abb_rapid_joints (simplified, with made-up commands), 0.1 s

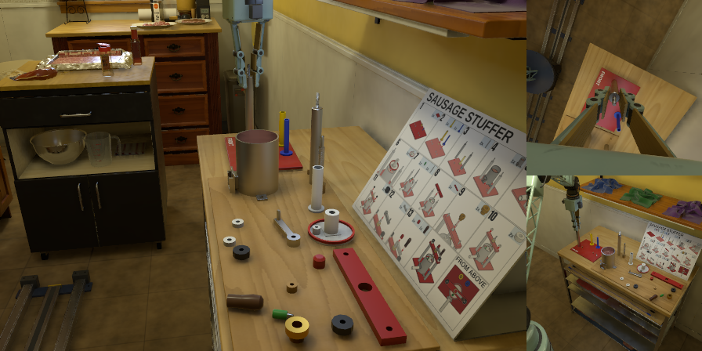R joints -27 44 78 0 59 100, 834 417 1067, 0 0 -100, 95 31 0, 24. Torso joints 147. Base. Camera 656 -946 1378, 14 90 -41, 99 -16 -1
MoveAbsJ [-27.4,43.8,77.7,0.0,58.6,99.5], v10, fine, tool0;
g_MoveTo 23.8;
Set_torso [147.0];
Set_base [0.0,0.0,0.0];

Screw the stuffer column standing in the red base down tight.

MoveAbsJ [-27.4,43.8,77.8,0.0,58.6,120.5], v10, fine, tool0;
g_MoveTo 0.2;
Set_base [0.1,0.0,0.0];
